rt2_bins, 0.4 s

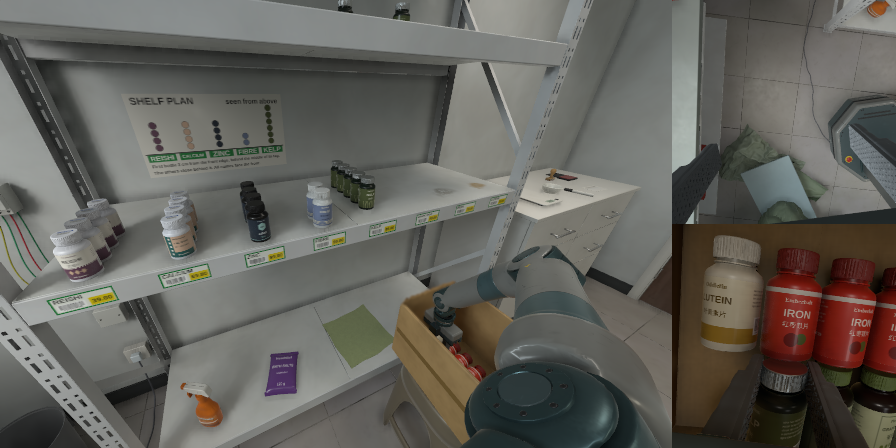R 331 -727 252, -7 1 -100, -96 26 7, 41. L 503 549 1105, 0 0 -100, 0 -100 0, 128. Base. Head -40 28. Camera 124 -60 1107, 68 -57 -46, -64 -77 0

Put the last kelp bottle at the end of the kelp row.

0 126 120 145 128 128 128 193 128 128 128 128 128 128 0 128 128 128 128 128
